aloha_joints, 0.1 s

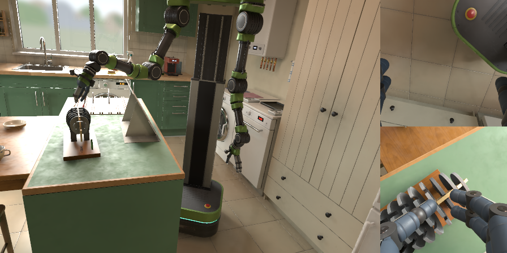R joints 31 24 85 4 -69 134, 589 -579 1084, -6 -42 -90, -99 -9 11, 16, tips 0 -17 145, 12 16 147, -12 16 147. L joints 35 -9 40 0 -66 0, 145 266 628, 8 5 -100, -82 -56 -10, 126, tips 0 75 145, 12 -74 147, -12 -74 147. Torso joints 803. Base. Camera 1662 183 1427, -93 -15 -34, -19 98 9
[0.613, -0.153, 0.703, -0.007, -1.151, -0.008, 1.00, 0.000, 0.075, 0.145, 0.012, -0.074, 0.147, -0.012, -0.074, 0.147, 0.538, 0.425, 1.479, 0.078, -1.203, 2.333, 0.13, 0.000, -0.017, 0.145, 0.012, 0.016, 0.147, -0.012, 0.016, 0.147, 0.803, 0.000, 0.000, 0.000]

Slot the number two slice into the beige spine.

[0.613, -0.153, 0.703, -0.007, -1.151, -0.008, 1.00, 0.000, 0.075, 0.145, 0.012, -0.074, 0.147, -0.012, -0.074, 0.147, 0.632, 0.367, 1.544, 0.045, -1.219, 2.375, 0.13, 0.000, -0.018, 0.145, 0.012, 0.017, 0.147, -0.012, 0.016, 0.146, 0.803, 0.000, 0.000, 0.000]
